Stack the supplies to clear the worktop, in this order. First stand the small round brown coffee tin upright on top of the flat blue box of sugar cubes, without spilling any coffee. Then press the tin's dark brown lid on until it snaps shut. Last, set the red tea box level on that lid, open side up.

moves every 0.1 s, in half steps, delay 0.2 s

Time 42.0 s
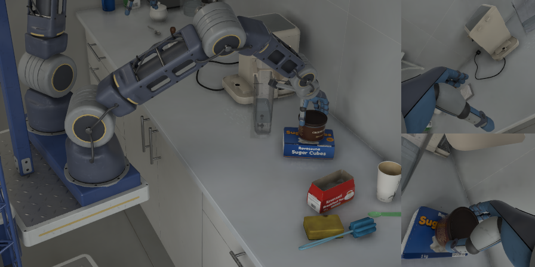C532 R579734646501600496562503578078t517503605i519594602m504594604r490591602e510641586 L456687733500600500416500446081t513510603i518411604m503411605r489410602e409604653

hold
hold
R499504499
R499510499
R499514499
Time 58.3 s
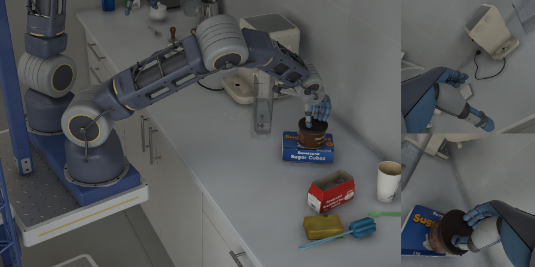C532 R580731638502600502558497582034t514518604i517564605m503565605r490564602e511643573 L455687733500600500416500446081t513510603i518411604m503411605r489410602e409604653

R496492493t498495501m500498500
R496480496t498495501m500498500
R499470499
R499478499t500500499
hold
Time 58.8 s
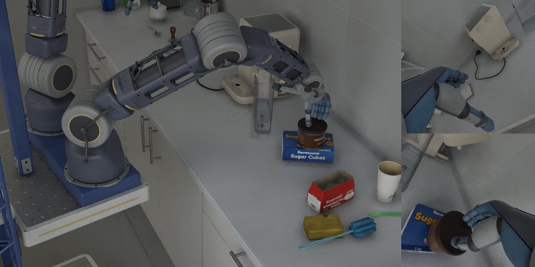C532 R580728637501600502558498582037t512514605i517563605m503563606r490564602e510641572 L456687733500600500416500446081t513510603i518411604m503411605r489410602e409604653

hold
Rt500501500
Rt499493500i500507500m500507499r500507500
Rt497485501i500513500m500511501r500513501
Rt497485501i500513500m500513502r500513500
Rt498487500i500511500m500513501r500513499
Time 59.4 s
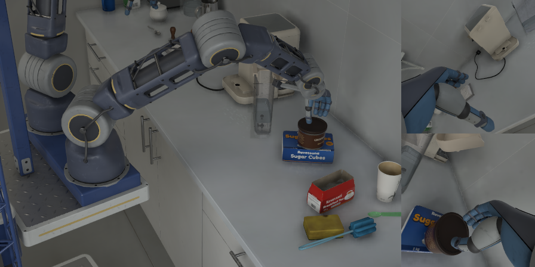C532 R580727637501600502558498582053t511506605i517572606m503571606r490572603e510640572 L456687733500600500416500446081t513510603i518411604m503411605r489410602e409604653

Rt498487498i500508500m500513500r500510499
Ri501507500m500513499
Ri501506499m500513498r500505500
Ri501507498m500511497r500504500
Ri500506498m500507498r500504500
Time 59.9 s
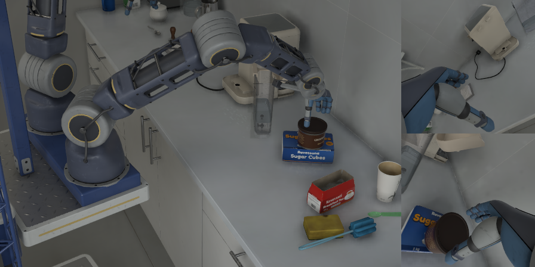C532 R580727637501600502558498582080t508491603i518584605m503590606r490585602e510640572 L456687733500600500416500446081t513510603i518411604m503411605r489410602e409604653

Ri500504499r500504500
Rr500504500
Ri500501500
Ri500501500
R497498500500496500500i500502500
R494502500501484501500i500502499
R493504499500472503500i500503499
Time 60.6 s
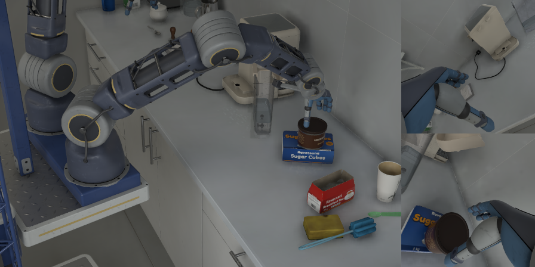C532 R580727637501600502557498582080t508490603i518591603m503595604r490591602e510640572 L456687733500600500416500446081t513510603i518411604m503411605r489410602e409604653

R494506497499466504500i500503499
R494506500499464504500
R496506499501464504500
R496508499501466504500
R497514500500476503500
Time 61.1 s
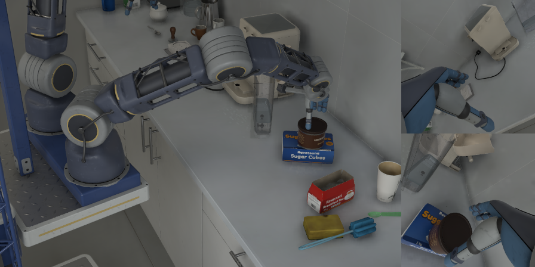C532 R578729637497600501534500594080t508490603i518594602m503595604r490591602e515650566 L456687733500600500416500446081t513510603i518411604m503411605r489410602e409604653

R497518500499488501500
R497520500
R497518500
hold
hold
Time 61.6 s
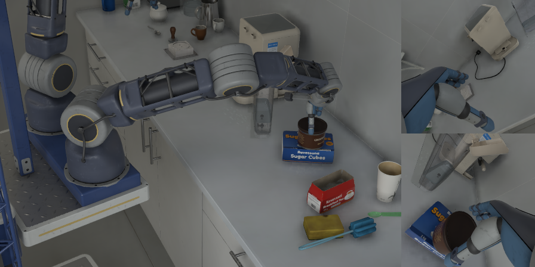C532 R578734637495600500519501598080t508490603i518594602m503595604r490591602e518656566 L456687733500600500416500446081t513510603i518411604m503411605r489410602e409604653

R499498499
hold
Rt502509501
Rt502513502
Rt502512501
Rt502511500
Rt503509500
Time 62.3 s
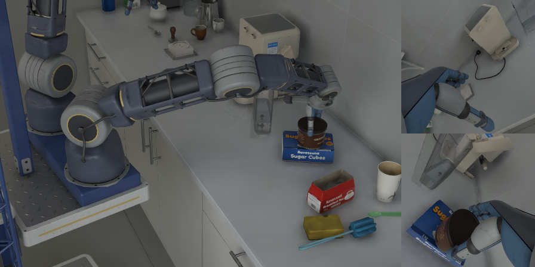C532 R578734637495600500519501598080t510501604i518594602m503595604r490592602e518656566 L456687733500600500416500446081t513510603i518411604m503411605r489410602e409604653

Rt504508500
Ri500498501r500498501
Ri500496501m501499500r500496501
Ri500496502m501498501r500495501
Ri499494502m502497501r500494501
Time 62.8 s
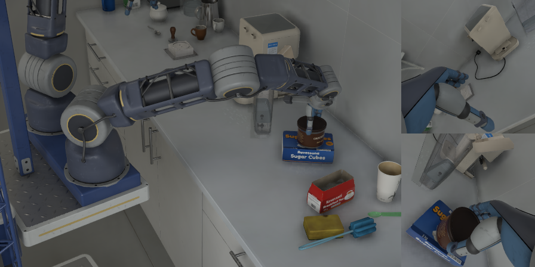C532 R578734637495600500519501598079t514504604i518595602m503596604r489592602e518656566 L456687733500600500416500446081t513510603i518411604m503411605r489410602e409604653

hold
hold
hold
R500498503
R500498506
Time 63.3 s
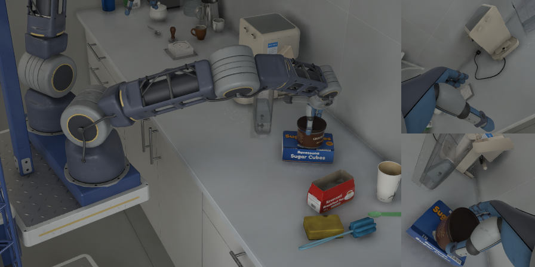C532 R578734637495600500519501598079t515502604i518593602m505594605r489590602e518656566 L456687733500600500416500446081t513510603i518411604m503411605r489410602e409604653

R500496506497500500500
R500494503494500500500
R499494501
hold
R499498499499500501500
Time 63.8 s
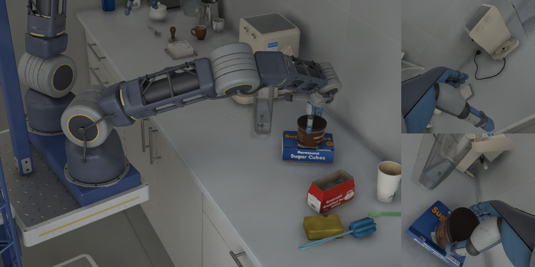C532 R578734638495600498519503598078t515502604i518593602m505594605r489590602e518656568 L456687733500600500416500446081t513510603i518411604m503411605r489410602e409604653

R499498499
hold
hold
hold
hold
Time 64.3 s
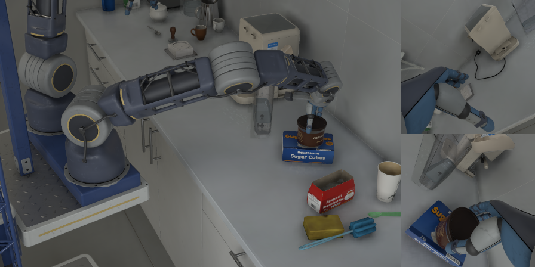C532 R578734638495600497519504598078t515503604i518593602m505595605r489590602e518656569 L456687733500600500416500446081t513510603i518411604m503411605r489410602e409604653

hold
hold
R497494500
R497490500
R499482499503500500500
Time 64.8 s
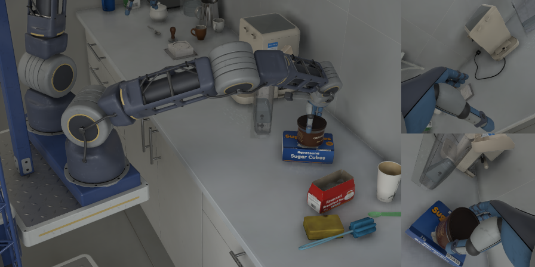C532 R578734638495600497519504598078t515503604i518593602m505595605r489590602e518656569 L456687733500600500416500446081t513510603i518411604m503411605r489410602e409604653

R499476499504500499500
R500472497504500499500
R499472499504500499500
R499480499
hold
